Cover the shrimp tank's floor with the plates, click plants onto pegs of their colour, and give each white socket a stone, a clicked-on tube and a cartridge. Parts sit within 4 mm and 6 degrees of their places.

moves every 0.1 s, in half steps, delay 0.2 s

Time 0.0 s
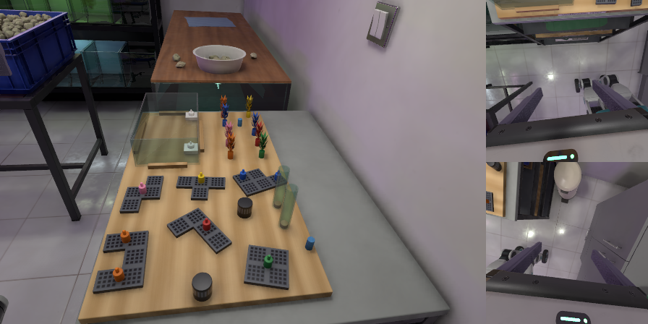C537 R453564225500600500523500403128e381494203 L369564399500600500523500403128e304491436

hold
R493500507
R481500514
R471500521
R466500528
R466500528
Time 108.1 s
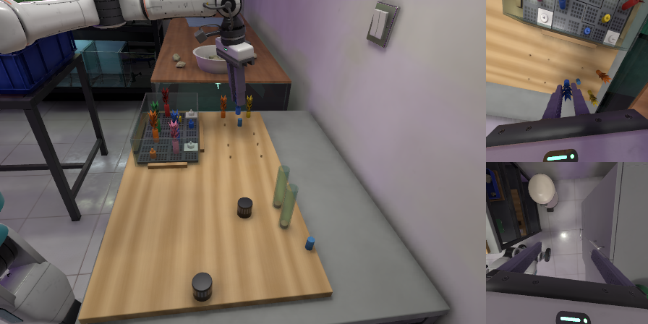C537 R477564200500600500492500400128e403493189 L501587449513599508452500588023e418529444

L402476502500532502500
L410482502500528502500
L426502501498520502500
L449526502498512502500
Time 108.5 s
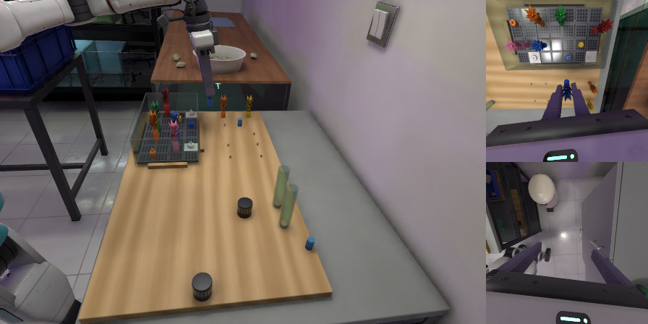C537 R477565200500600500492500400128e403493189 L480581449514599504475499597023e396530449

L473546503500506502500
Re502500500 L489556502e486508499
L498546500
L502530500
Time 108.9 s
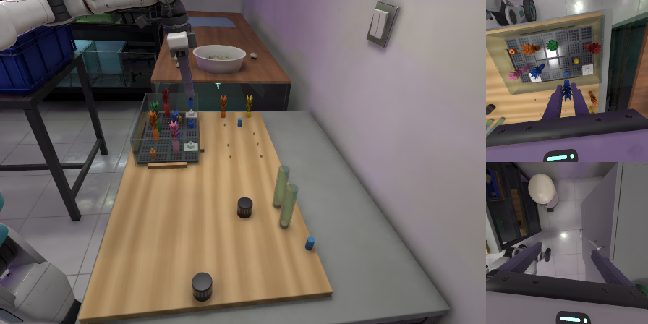C537 R477564199500600500492500400128e403493189 L468586450514599502486500599023e384531450

L500516500
hold
L500500500
hold
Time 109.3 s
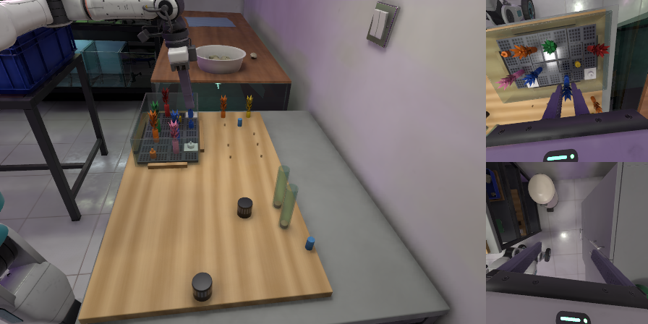C537 R477565199500600500492500400128e403493189 L468593450514599502486500599023e383532450

hold
L500508500
L502516500
L502516500
L500510500
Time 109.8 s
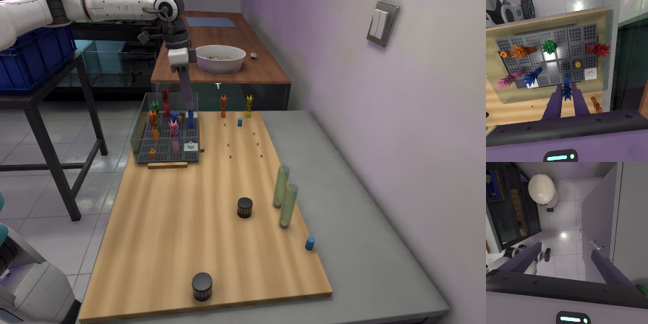C537 R477565199500600500492500400128e403493189 L468595450514599502486500599023e383532450

L500506500
hold
hold
hold
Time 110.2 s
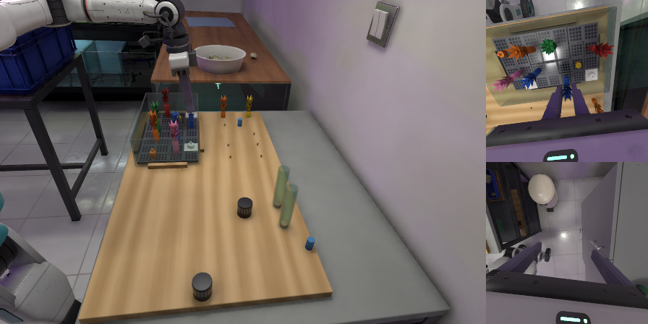C537 R477564199500600500492500400128e403493189 L468597450514599502486500599023e383532450

hold
L500508500
L500516500
L500518500
L500520500
hold
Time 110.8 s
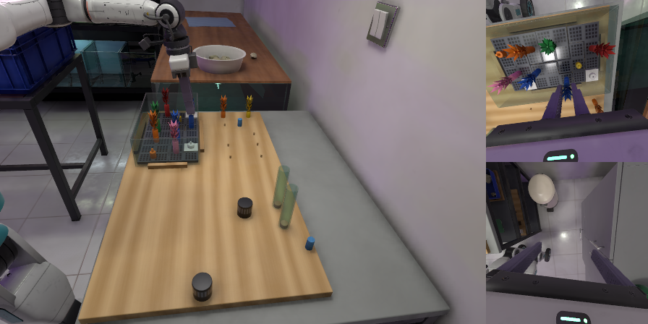C537 R477564199500600500492500400128e403493189 L468598450514599502486500599023e383532450

L500520500
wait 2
L500510500
L500502500498502502511
L500500500
